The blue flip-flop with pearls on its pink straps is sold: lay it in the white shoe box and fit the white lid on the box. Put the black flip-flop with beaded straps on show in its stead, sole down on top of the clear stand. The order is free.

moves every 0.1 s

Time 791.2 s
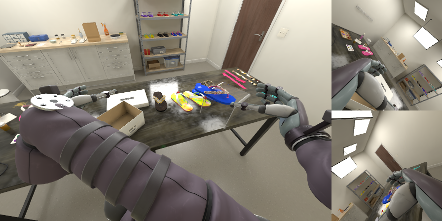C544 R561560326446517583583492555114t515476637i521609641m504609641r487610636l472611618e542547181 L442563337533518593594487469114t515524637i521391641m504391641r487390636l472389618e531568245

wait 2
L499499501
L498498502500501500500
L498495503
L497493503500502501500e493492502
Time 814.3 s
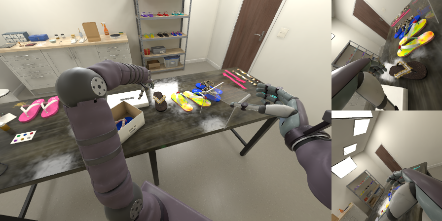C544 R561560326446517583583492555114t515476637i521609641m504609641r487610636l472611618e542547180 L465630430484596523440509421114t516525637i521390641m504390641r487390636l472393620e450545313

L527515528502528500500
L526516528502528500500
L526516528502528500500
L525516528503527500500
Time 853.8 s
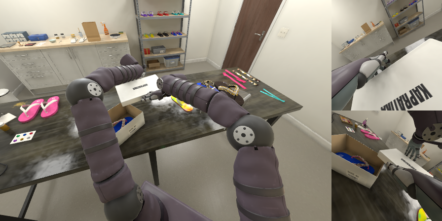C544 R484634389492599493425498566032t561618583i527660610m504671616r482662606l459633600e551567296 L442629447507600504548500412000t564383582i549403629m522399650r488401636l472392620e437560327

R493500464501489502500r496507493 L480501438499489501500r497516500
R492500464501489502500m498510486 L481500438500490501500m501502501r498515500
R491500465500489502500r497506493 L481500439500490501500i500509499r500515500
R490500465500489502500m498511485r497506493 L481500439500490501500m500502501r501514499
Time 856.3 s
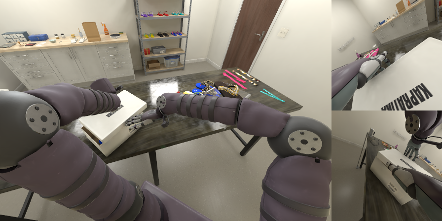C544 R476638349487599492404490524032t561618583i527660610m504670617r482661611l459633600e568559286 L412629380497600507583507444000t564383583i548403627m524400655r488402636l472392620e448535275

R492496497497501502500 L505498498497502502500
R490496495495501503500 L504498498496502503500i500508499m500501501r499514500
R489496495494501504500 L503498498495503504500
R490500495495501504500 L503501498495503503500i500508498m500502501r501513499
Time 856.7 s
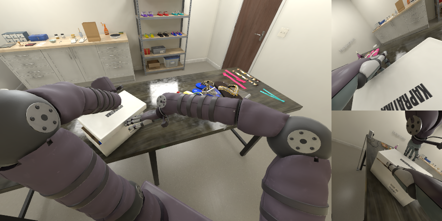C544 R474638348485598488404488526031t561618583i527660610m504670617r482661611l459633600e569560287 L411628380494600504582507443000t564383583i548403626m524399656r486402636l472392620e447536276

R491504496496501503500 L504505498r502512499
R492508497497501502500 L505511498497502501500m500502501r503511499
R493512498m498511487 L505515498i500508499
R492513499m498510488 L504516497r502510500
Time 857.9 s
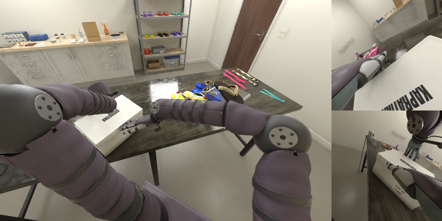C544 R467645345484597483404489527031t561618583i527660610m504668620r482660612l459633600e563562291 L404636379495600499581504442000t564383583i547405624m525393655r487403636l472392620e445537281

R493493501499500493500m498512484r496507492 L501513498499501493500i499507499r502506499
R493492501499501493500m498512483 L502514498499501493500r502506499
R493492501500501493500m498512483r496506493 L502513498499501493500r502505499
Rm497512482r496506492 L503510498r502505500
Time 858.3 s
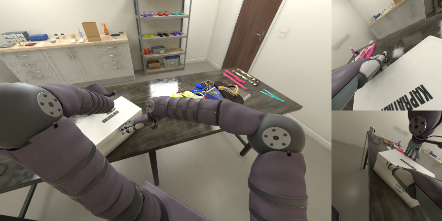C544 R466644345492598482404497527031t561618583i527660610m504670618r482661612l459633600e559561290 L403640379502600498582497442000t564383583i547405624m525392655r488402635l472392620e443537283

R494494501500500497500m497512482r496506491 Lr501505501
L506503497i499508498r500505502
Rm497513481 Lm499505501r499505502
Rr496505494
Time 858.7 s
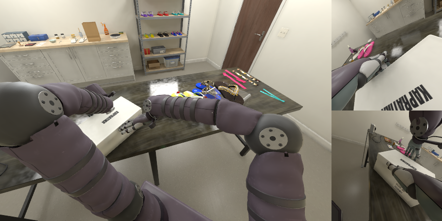C544 R466643345495598482404500526032t561618583i527660610m504670618r482661610l459633600e557561290 L403641379505600498582495442000t564383583i547405624m525392655r488402636l472392620e442538284

R495497501 Lr499506501
Rm497513480r495504494 Lr499506499
Rr495506493 Lm500505501r499505498
R495498502499501501500m497514477r495505494 L506502498499502500500r500504498
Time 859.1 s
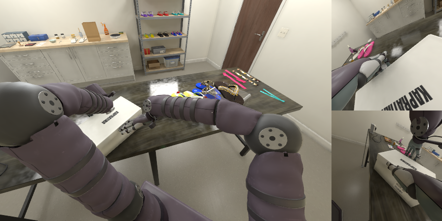C544 R466644345495598482403500526032t561618583i527660610m504670618r482661610l459633600e557561290 L403641379505600498582495443000t564383583i547405623m525392655r487402636l472392620e442538284

R495499502497501502500m497513480r495505494 L507505499497502501500r501504498
R495501502496501502500m497511483r495506492 L507507499495502501500r502504499
R495502503495501503500m497511482r495505492 L508508500495502502500r502504501
R495502503495502503500m497509485r495506491 L508508500495502502500r502503502
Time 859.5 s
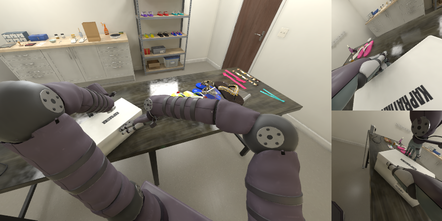C544 R467644345494598479403500526032t561618583i527660610m504670618r482661611l459633600e558563292 L403642379504600495582493443000t564383583i547405623m525392655r488402634l472392620e441538286

R495502502494502502500m497509484r495506492 L507508500495502502500r501503504
Rm497510484r495505493 L507506499496502502500
R495499502497501501500m497510484r495506492 Lr499503502
Rm497512482r496507490l500503496 Lr498503500
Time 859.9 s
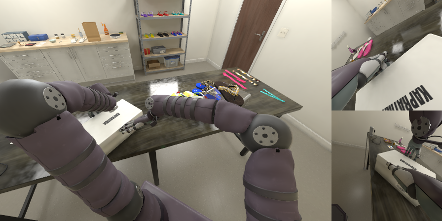C544 R466646346492596474404500527031t561618583i527660610m504668617r481659613l459633600e558565294 L403644379502599489582492443000t564383583i547405623m525393655r489402638l472392620e440539289

Rm497513481 L506501498r498502498
R496497501m497511486r496508490 Lr498499497
Rl499503496 Lr498498496
Rm497511488 Lr499499497
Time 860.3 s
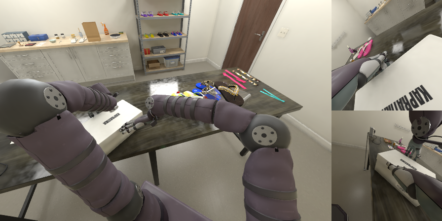C544 R466646346492596473404499527031t561618583i527660610m504669615r481660612l460633600e558565294 L403645379502599489582492443000t564383583i547405623m525392655r486401635l472392620e440539289

Rm497511489 Lr501501499
R496497501 Lr502501502
R501497497m497512485r496507492 L500501501r502502503
R508497492m497510487 L493501506r502504504
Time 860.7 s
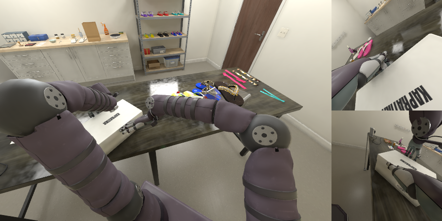C544 R466646345492596473404499526032t561618583i527660610m504670616r481661611l459633600e558565294 L403645380502599489581492443000t564383583i547405623m525392655r487401635l472392620e440540290

R517491485r497507491 L487493511r502504504
R526484480m498508488 L484480513r500501501
R531475476m500503496r502497504 L485465510m500499500r499499498
R531466475m502496507r503495506 L491452505
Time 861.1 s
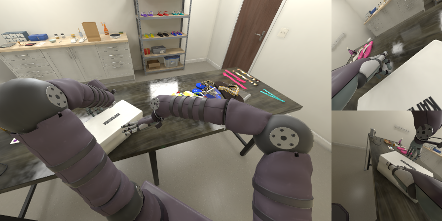C544 R473642341491596473404499528037t561618583i527660610m502681601r479666605l459633600e564560289 L399641383502599488581492442000t565384583i545412622m524401657r488404637l472392620e439540291

R528461477m502493510r503496505 L502450499r499498498
R525461480m502492511r501499500 L514454494
R522465483m501495507r501499501 L529468487500500499500
R518470485r500499501 L541483482
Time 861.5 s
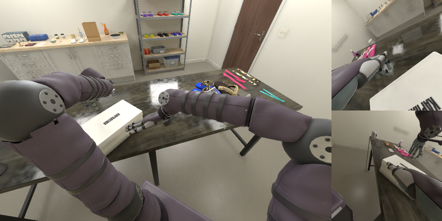C544 R481631335491596474404498528033t561618583i527660610m504672614r482657616l459633600e571554280 L401627383502599489581492442000t565384583i545412622m524399657r487402636l472392620e442538286

R513479489r500504495 L550494478
R507487493m500499501 L553500476499500499500
L553502476
L552503477500500498500
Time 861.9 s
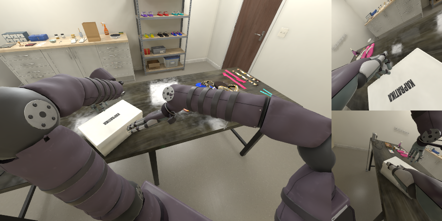C544 R484626333491596473404499527032t561618583i527660610m504671617r482658616l459633600e573551276 L417626376503599489581491442000t565384584i545412622m524399657r487402636l472392620e445536278

L544508480e510497485
R501499498 L533514485
L520519490
L511522495
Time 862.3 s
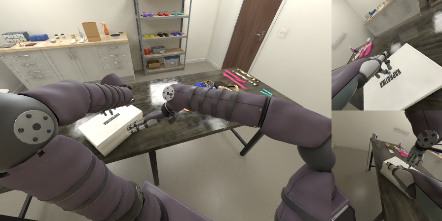C544 R484625333491596473404499527032t561618583i527660610m504671616r482658616l459633600e573551276 L429630372504599489581491442000t565384584i545412622m524399657r487402636l472392620e448535274

L505517497
hold
L501505497m501500500
L501505498499500499500
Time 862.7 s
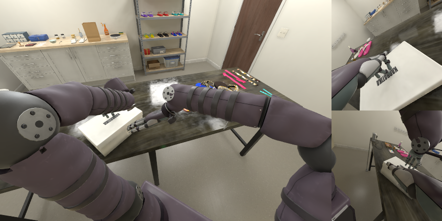C544 R484625332491596473404499527032t561618583i527660610m504671616r482658616l459633600e573552276 L430633371503599490581492442000t565384584i545412622m524398657r487402636l472392620e448535275

hold
Lm500501500
hold
hold
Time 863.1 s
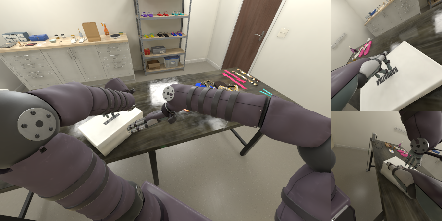C544 R484626333491596473404499527032t561618583i527660610m504671616r482658616l459633600e573551276 L430633372503599490581492442000t565384584i545412622m524398656r487402636l472392620e448535275

hold
R500499500
hold
hold
R500500499
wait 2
L500504498
L500507498
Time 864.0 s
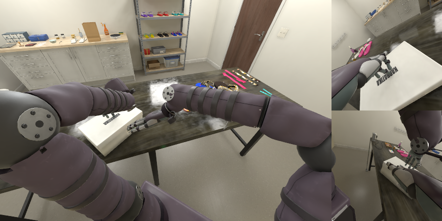C544 R484626333491596473404499527032t561618583i527660610m504671616r482658616l459633600e573552277 L430633372503599490581492442000t565384584i545412622m524398656r487402636l472392620e448535275

L500509497
L501510497
hold
L500511498
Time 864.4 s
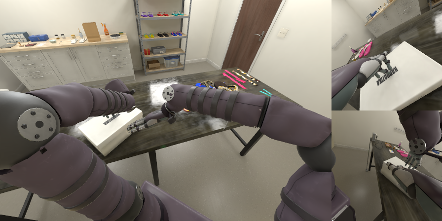C544 R484626333491596473404499527032t561618583i527660610m504671616r482658616l459633600e572552277 L430634372502600491581493442000t565384584i545412622m524398656r487402636l472392620e448535275

hold
L500511498
hold
hold
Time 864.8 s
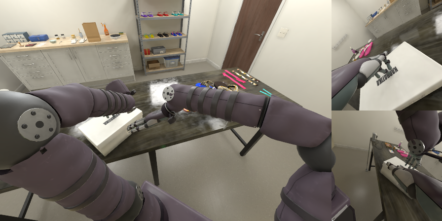C544 R483626333491596473404499527032t561618583i527660610m504671616r482658616l459633600e572552277 L430634372501600492581494442000t565384584i545412622m524398656r487402636l472392620e448535275

L500511498
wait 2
L500512498
L500514497
L500515497
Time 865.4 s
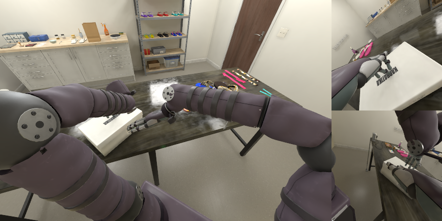C544 R483626333491596473404499527032t561618583i527660610m504671616r482658616l459633600e572552277 L430634372501600492581495442000t565384584i545412622m524398656r487402636l472392620e448535275

L500516497
hold
L499517498
L499517498
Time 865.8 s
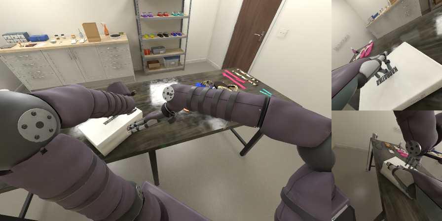C544 R483626333491596473404499527032t561618583i527660610m504671616r482658616l459633600e572552277 L430634372499600493581497442000t565384584i545412622m524398656r487402636l472392620e448535275

hold
hold
L499517498
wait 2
L499507497
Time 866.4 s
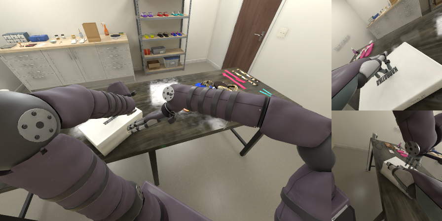C544 R483625333491596473404499527032t561618583i527660610m504671616r482658616l459633600e572552277 L430634372499600494581497442000t565384584i545412622m524398656r487402636l472392620e448535275

L498498498
L490490503497501492500
R499500501 L479484510501501490500
R496507503 L467484517507501488500
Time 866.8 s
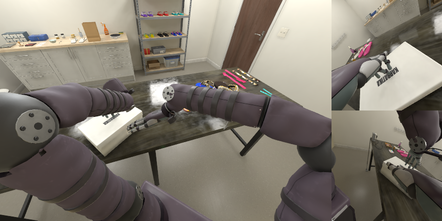C544 R483625333491596473404499527032t561618583i527660610m504671616r482658616l459633600e573552276 L428633372505600492580492441000t565384584i545412622m524399656r487402636l472392620e448535274

R493515507 L458488523511501486500m500499500
R489525513 L452494526514501486500
R485531517 L449498527515500486500
R483535519 L451502525515500488500
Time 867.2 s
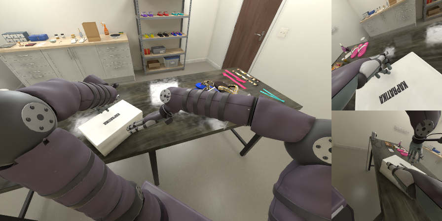C544 R481630336491596473404499527032t561618583i527660610m504671616r482658616l459634600e570555282 L417630379518598502578487439000t565384584i545412622m524398656r487402636l472392620e445536277

R483537520 L457508522514500489500
R483536520 L471518514510500493500
R483534519 L484527507
R483528517 L495530501
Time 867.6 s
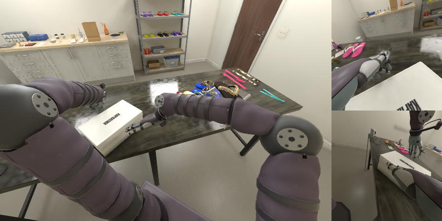C544 R475643343491596473404499527032t561618583i527660610m504671616r482658616l459634600e565562290 L405635387529594515577487437000t565384584i545412622m524398656r487402636l472392620e441538283

R484521514 L500528499
R488513509 L501519498501500500500
hold
R497502501
